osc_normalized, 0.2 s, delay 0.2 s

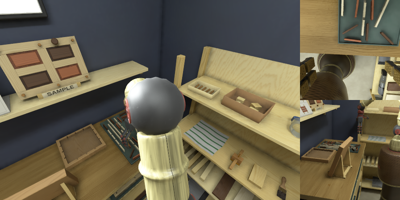R 345 -317 234, -1 0 -100, -27 -96 0, 132. Base. Camera 17 110 910, 39 -71 -59, -88 -48 0

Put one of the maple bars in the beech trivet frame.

[-0.002, 0.004, 0.002, 0.000, 0.000, 0.000, -1.00, 0.119, -0.209, 0.000]
